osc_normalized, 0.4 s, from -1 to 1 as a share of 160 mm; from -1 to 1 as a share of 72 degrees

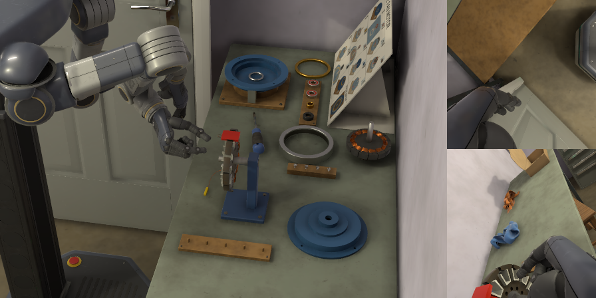R 428 -68 1003, 97 -2 -23, -8 -96 -26, 10, tips 15 29 124, 15 64 125, 6 44 74, -10 41 66, -21 40 59. L 189 423 742, -71 19 -68, -69 1 73, 96, tips 15 12 123, 21 -106 124, 4 -106 125, -12 -107 122, -28 -104 102. Base. Camera 719 -1451 2082, -14 78 -61, 99 17 0

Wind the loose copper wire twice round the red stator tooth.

[0.000, 0.000, 0.000, 0.000, 0.000, 0.000, -0.23, -0.005, -0.218, 0.002, -0.002, 0.229, 0.000, 0.000, 0.000, 0.000, 0.000, 0.000, 0.000, 0.000, 0.000, 0.000, 0.000, 0.000, 0.000, 0.000, 0.000, 0.000, -1.00, 0.000, 0.000, 0.000, 0.000, 0.000, 0.000, 0.000, 0.000, 0.000, 0.000, 0.000, 0.000, 0.000, 0.000, 0.000, 0.000, 0.000, 0.000]
